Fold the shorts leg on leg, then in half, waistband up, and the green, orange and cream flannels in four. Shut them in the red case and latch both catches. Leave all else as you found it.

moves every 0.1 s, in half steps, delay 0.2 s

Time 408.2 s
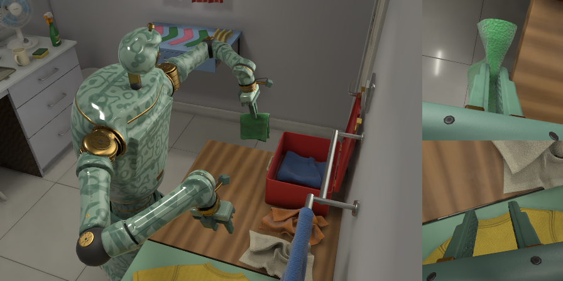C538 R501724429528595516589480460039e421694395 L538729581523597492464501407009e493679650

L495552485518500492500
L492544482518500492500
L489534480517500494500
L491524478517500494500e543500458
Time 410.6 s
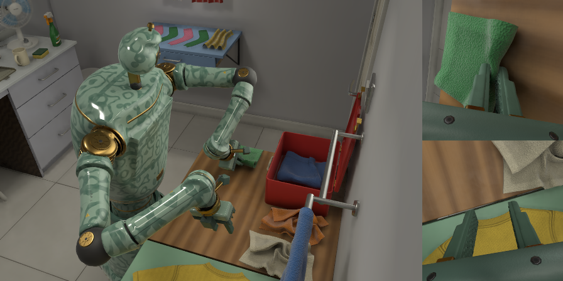C538 R501724429528595516589480460039e421694395 L521752537545576548472562427009e525676568

hold
hold
L501500502
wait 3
L495500485504500499500
L489502472506500498500
L489502474508502497500
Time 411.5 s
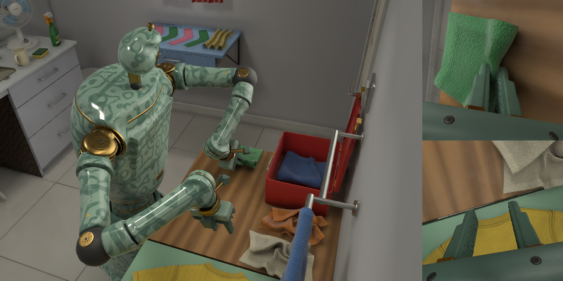C538 R501724429528595516589480460039e421694395 L521752538545576548472562427009e525676568

L493502485506502498500
L496500493
hold
hold
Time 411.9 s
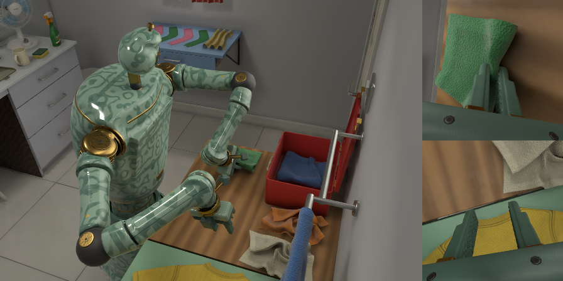C538 R501724429528595516589480460039e421694395 L520753533546573551473566430009e523677560

hold
L500498500496500501510
L500498500491500503515
L499496498489498504500
L497494497487498504500
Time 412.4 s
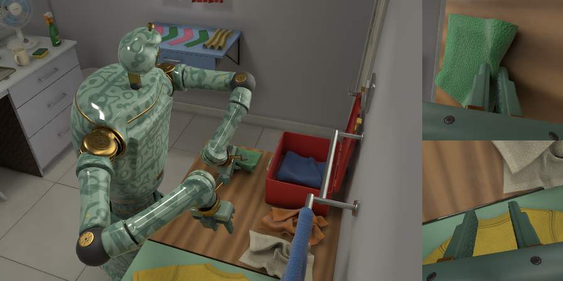C538 R501724429528595516589480460039e421694395 L519753532546573550472565430012e523677560

L496488493487500504500
L494482489487500504504
L492474484489500506500
L493470479489500506500
